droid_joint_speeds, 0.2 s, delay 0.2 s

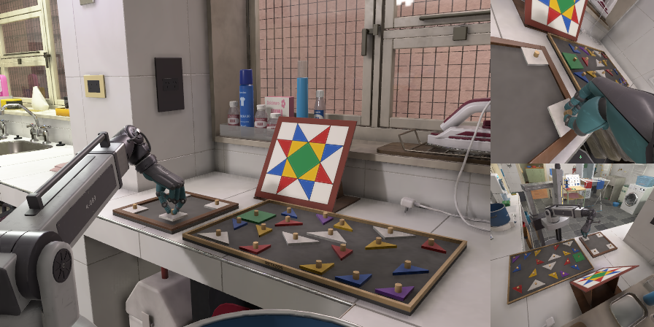R joints -19 103 55 -37 -100 81, 594 67 916, 0 0 -100, 34 -94 0, 5, tips 14 38 122, 24 58 122, 6 58 122, -8 30 70, -17 31 62. Torso joints 496. Base. Camera -388 -659 1307, 87 44 -21, 44 -90 -3

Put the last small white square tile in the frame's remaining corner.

[0.00, -0.06, -0.007, 0.01, 0.04, 0.04, 1.00, 0.000, 0.000, 0.000, 0.000, 0.000, 0.000, 0.000, 0.000, 0.000, 0.000, 0.000, 0.000, 0.000, 0.000, 0.000, 0.000, 0.000, 0.000, 0.00]
